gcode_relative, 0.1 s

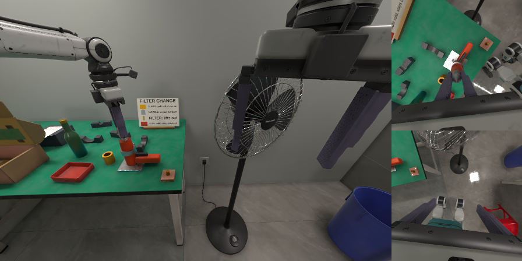R 370 -49 278, 0 0 -100, 0 -100 0, 128. L 466 423 170, 0 0 -100, -49 -87 0, 27. Base. Camera 156 29 421, 82 27 -51, 32 -95 0

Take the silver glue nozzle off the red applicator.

T2 G91 G1 X-8.0 Y4.1 Z8.5 A0.0 B0.0 C-1.9 S0.1
